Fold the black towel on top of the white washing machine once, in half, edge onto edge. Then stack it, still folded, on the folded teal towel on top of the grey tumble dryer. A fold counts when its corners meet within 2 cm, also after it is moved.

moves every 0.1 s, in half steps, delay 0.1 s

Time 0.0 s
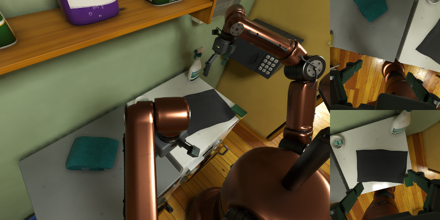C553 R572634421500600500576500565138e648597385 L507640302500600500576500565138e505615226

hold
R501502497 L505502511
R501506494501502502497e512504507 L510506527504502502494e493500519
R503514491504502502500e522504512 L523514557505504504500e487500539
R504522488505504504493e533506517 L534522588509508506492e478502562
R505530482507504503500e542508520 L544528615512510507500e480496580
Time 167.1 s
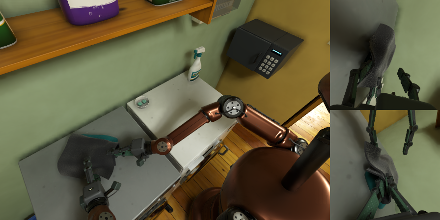C553 R446690324406532495467406511006e583642367 L431682303456543579479410538090e516648184

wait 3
L503504498500500500486
L504508495500500500471
L506514491
L508516490500500500460
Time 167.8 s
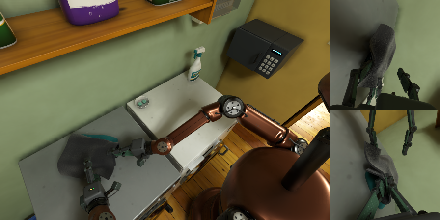C553 R446690324406532495467406511006e583642367 L431682303456543579479410538087e516648183

L508518490500500500466
L508520490498500501460
L508520490500500500468
L508520490500500500461
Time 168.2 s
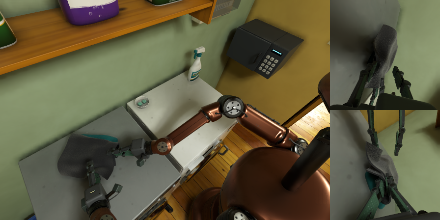C553 R446690324406532495467406511006e583642367 L432685302456543579479410538053e517649182

L508518490500500500500
L508518490500500500465
L508518490
L508518490
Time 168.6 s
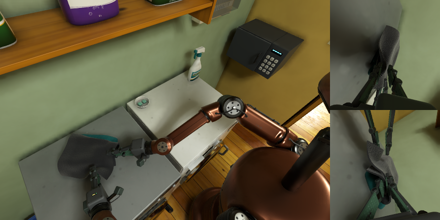C553 R446690324406532495467406511006e583642367 L433688300456543579479410538017e518650181

L506512494
hold
hold
L502498499
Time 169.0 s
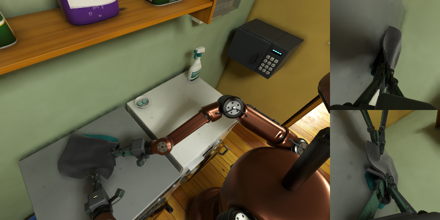C553 R446690324406532495467406511006e583642367 L434691299456543579479410538003e519652180

L502486496
L506474494
L509462492
L509454492
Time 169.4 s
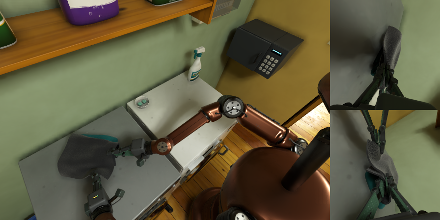C553 R446690324406532495467406511006e583642367 L434690298456543579479410538003e520651180

L509452492
L509456492
L507468493
hold
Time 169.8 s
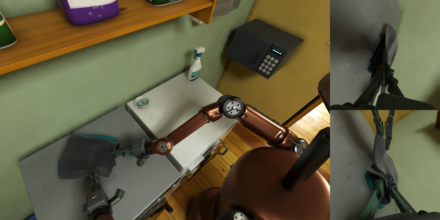C553 R446690324406532495467406511006e583642367 L435683297456543579479410538003e522649179

hold
hold
hold
R501498502
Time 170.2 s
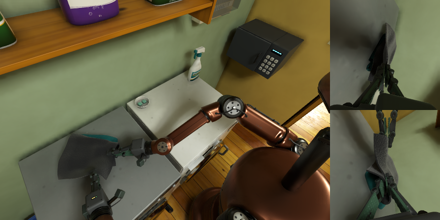C553 R446690324406532495467406511006e583642367 L436681297456543579479410538003e523648179

hold
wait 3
R499494503498500501510
R497490502498500501524
R496486505
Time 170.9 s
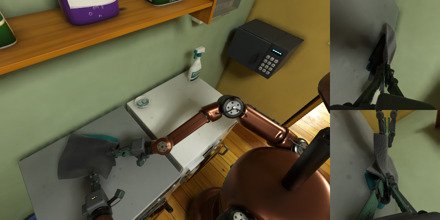C553 R446690324405532495467406511012e583642367 L436681296456543579479410538003e523648179

R498484504500500500521
R508488502500500500500
R520494501500500500509
R530502502e515484516
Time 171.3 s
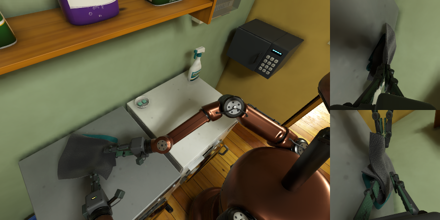C553 R446688324405532495468406511036e584641367 L436681296456543579479410538003e523648178

R534508501500500500504 L501498502498500501500
R531512504
R530520502500500500504
R529526500
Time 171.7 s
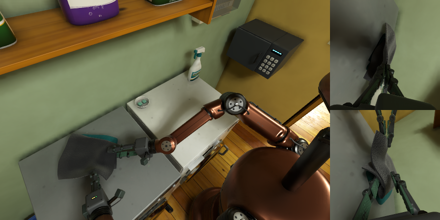C553 R450689325405532495468406511043e586639369 L436681297456544579479410538003e523648179

R532526501500500500503
R541522497
R548516493500500500503
R550508482
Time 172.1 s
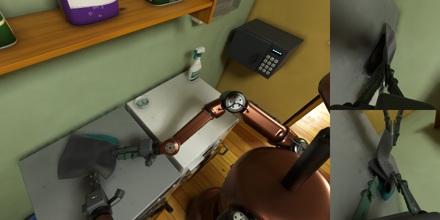C553 R455693325405532495468406511049e587640373 L436681297456544579479410538003e523648179

R546500468e508476497
R533492448e500470474
R522486431500500500503
R511482419
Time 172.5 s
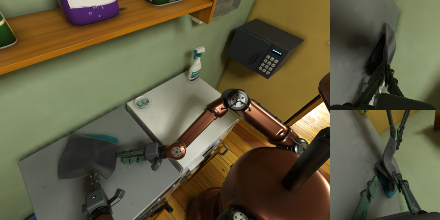C553 R462693320405532495468406512052e589637374 L436681297456544579479410538003e523648179

R508480414
R506480422
R507482433
R505488456
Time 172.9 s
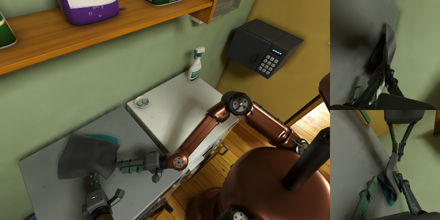C553 R463691307405532495468406512054e586634365 L436681297456544579479410538003e523648179

hold
hold
hold
hold
R501496497510500501500
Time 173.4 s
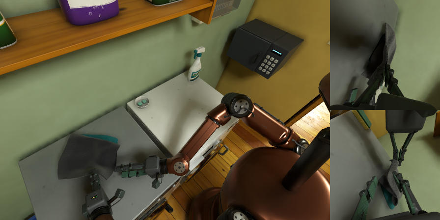C553 R463690303405532495468406512054e585632361 L436681297456544579479410538003e523648179

R498492494519500500497e500472460
R498488489532500501500e503454436
R497486488540500500496
R498486487546500501500
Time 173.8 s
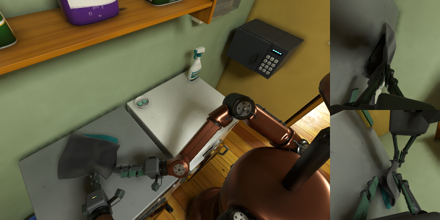C553 R463689302405532498468405502050e585629357 L436681297456544579479410538003e523648179

R498486487548500500500
R497484485549500502500e507464419
R496484483549500502497e501480428
R496484486549502502500e498492442
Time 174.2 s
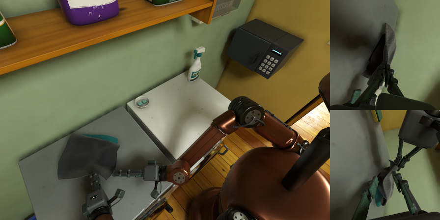C553 R462687300405531506468408478049e586622344 L436681297456544579479410538003e523648179

R494486487549502502500e495500448
R494486487548500500500e493506459
R491488489543500500500e490514473
R482490490532500501500e483526485
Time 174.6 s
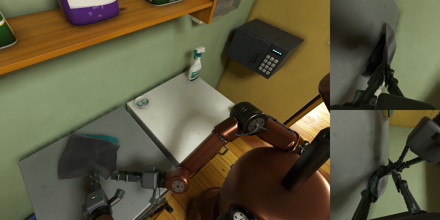C553 R461685297405529514468416456047e586621336 L436681297456544579479410538003e523648179

R470492491520500501497e478538500
R462496494e477542501
R458498494503500501500
R456498498
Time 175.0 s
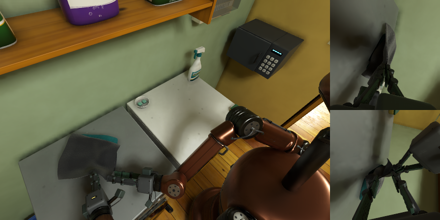C553 R457684296405527517468422446044e583626334 L436681297456544578479410538003e523648179

R456500498500500500487
R467500500
R478500500
hold
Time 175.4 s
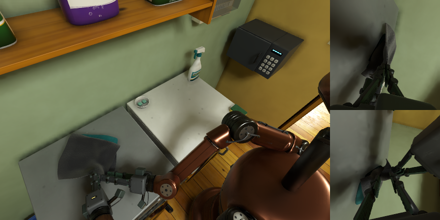C553 R450684296405527518468422446031e580631332 L436681297456544578479410538003e523648179

R497498502
hold
R498500501498500501490
R500500500500500500490
R500498500500500500490
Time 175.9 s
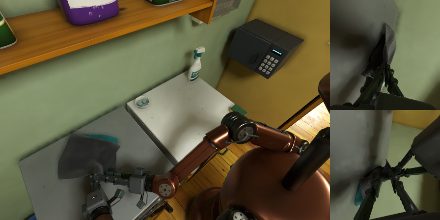C553 R449684296405527517468422446029e579632332 L436681297456544579479410538003e522648179

R500498500500500500490
R500498500500500500490
R503498501500500500496
R503500501500500500489
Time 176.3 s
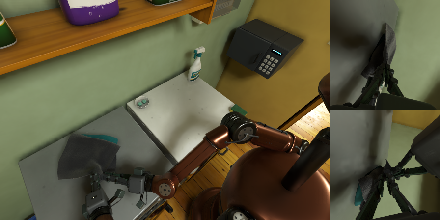C553 R449684296405527517468422446011e579632332 L436681297456544579479410538003e523648179

R503498501
hold
hold
hold
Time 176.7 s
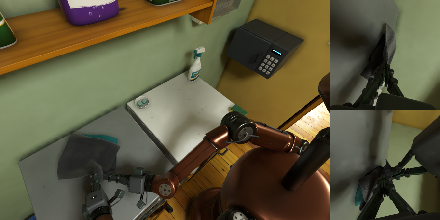C553 R449684296405527517468422446000e579632332 L436681297456544579479410538003e523648179

hold
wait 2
R517498501491500501510
R533494502481500500500
R550492503473500499500
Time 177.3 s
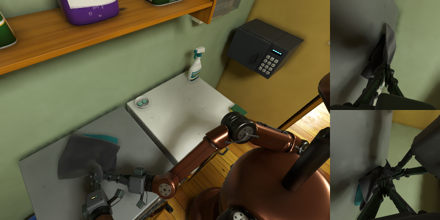C553 R449684296405527517468422447000e580632332 L436681297456544579479410538003e523648179

R558490505468500499512
R558492505464500500500
R554494505461500499508e518486572
R539498505457500500500e511504572
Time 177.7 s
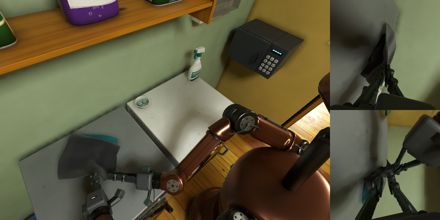C553 R457683296405529513468414459016e582628342 L436681297456544579479410538003e523648179

R525498505452500500506e506516568
R514500503450500500500
R508502502447500499506
R507502503447500499500
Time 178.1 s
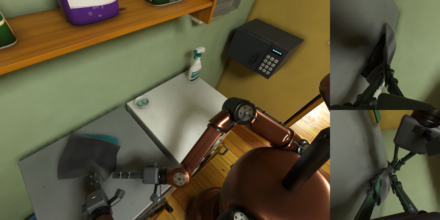C553 R462683297405531506468407481026e583630352 L436681297456544579479410538003e523648179

R506502501447498499507
R505502504450500500500
R504502502450498500507
R504500502448500501500
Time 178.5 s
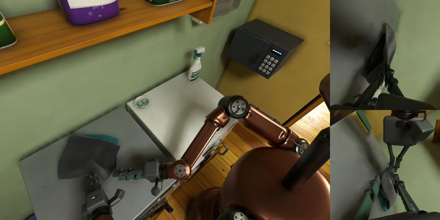C553 R463683297405532497467406507036e583637363 L436681297456544579479410538003e523648179

R505500504448500501507
R505502504447500499500
R505502504448500501505e504576550
R504502502452500500500
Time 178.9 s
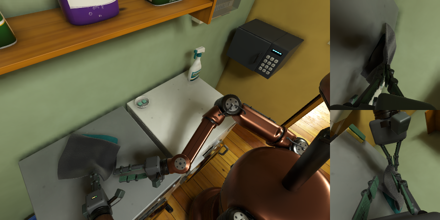C553 R464684298406531488467411533047e583648372 L436681297456544579479410538003e523648179

R504502502458500501500
R503500501469498501500
R503498501
hold
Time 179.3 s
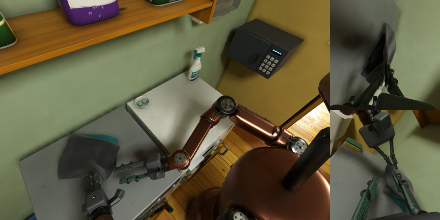C553 R464684298406527481467421552050e584659378 L436681297456544579479410538003e523648179

hold
R500500500500500500500
hold
R500500500500502500506
R489506498497508509500
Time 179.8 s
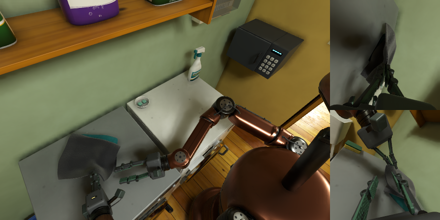C553 R464684298406526480467423555050e584661379 L436681297456544579479410538003e523648179

R478514495492514517512
R465522494489522527500
R459524496486524530500
R459518496488520525500
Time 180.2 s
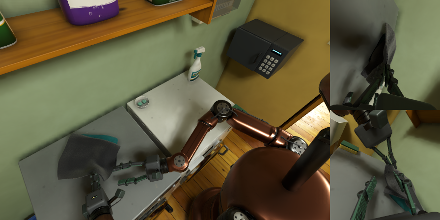C553 R461686298403520485475423559062e582668376 L436681297456544578479410538003e523648179

R460510497492512517500
R460504497
R460502500
R458500499
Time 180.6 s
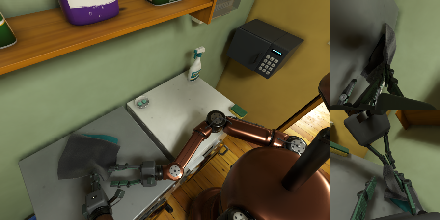C553 R455688297401508493489424564062e578680369 L436681297456544578479410538003e523648179

R460500500500500500488e487496470
R469498501
R481496503500500500471
R494494502
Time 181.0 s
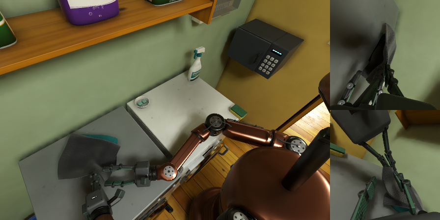C553 R448688297401508493489424564056e577681364 L436681297456544578479410538003e523648179

R501494504500500500468
R505494504
R508494505500500500469
R509494503
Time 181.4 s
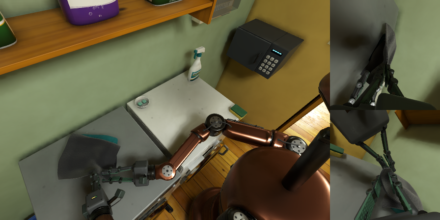C553 R447688298401508493489424564022e577680364 L436681297456544579479410538003e523648179

R509492503
hold
hold
hold
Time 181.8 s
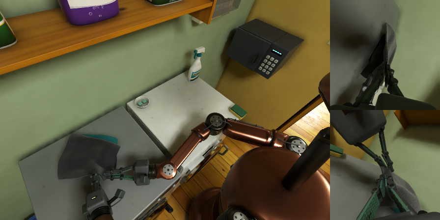C553 R448687299401508493490424564003e577680365 L436681296456544579479410539003e523648179

hold
R503498498506498498500 L494498506503500501513
R504494499511496495500 L489498509504498502530
R506490501517494493500 L484502515
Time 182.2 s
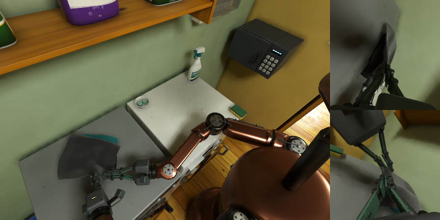C553 R448687299401508493489424564003e577679365 L436681296456544579479410538007e523648179

R507488503519494492500 L480504518506498501529
R505484504522494493500 L477506520507500503500
R505486504521494491500 L473508520508500505519
R503486505519494492500 L468510521508500505500
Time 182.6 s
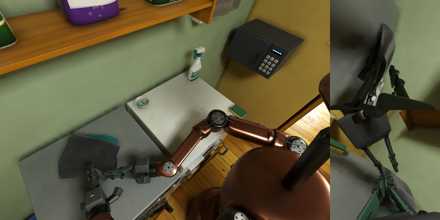C553 R449685299401512491485419556003e577673367 L433681299456542579479409536037e520649180

R503488505517494493500 L467510522508500505504
R503490505513496494500 L465510520
L460508516505500504500
R503496501 L457506511
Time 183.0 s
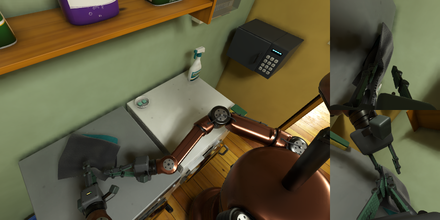C553 R449683299402517490480415548003e578666367 L428683302455537581481407532050e515653182

L454506511
L455504508
L458502506
L471500503500498500500
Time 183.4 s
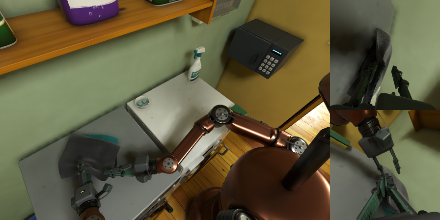C553 R449683299402518490479414547003e578664367 L421684304455536582483407531050e511655186

hold
L494500502
hold
hold
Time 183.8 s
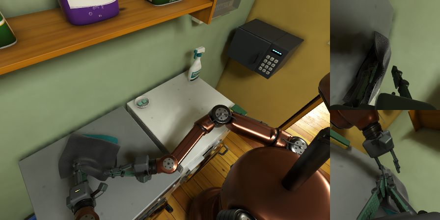C553 R449683300402518490479414547003e578664367 L417684304455536582482407531050e509655188

hold
L488498500
L474498500
L460498500
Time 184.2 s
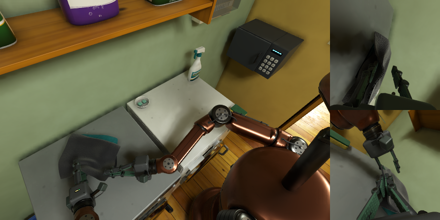C553 R449683299402518490479414547003e578665367 L416684304454536581482407531050e509655188

L455500501
L451500501497500499500
L451500501
L451500501
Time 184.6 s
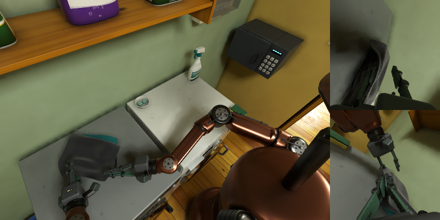C553 R449683299402518490479414547003e578665367 L409685305455536581482407532050e506654191

L451500501
L452498500
L455498501
L468498499498498501500
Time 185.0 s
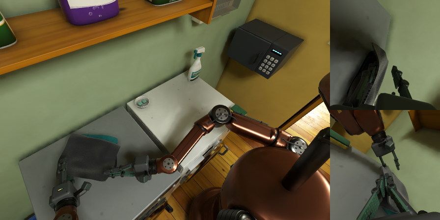C553 R449683299402518490479414547003e578664367 L402685305455537581482407532050e502652197

hold
hold
L500498500
L501498502500500500500
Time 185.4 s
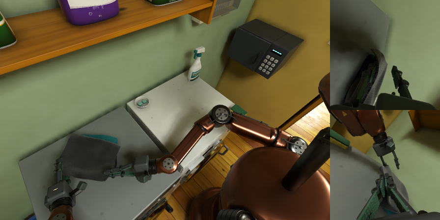C553 R449683299402518489479414547003e578665367 L398685305454537581482407533050e500651199

hold
hold
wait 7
L502502499500500500491
L502504496500500500481
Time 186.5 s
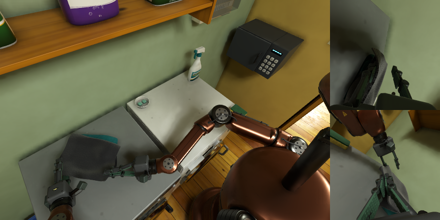C553 R449683300402518490479414547003e578665367 L398685305455538581482407533050e500651200

L504508495
L505510492500500500476
L506510494
L506510494500500500482
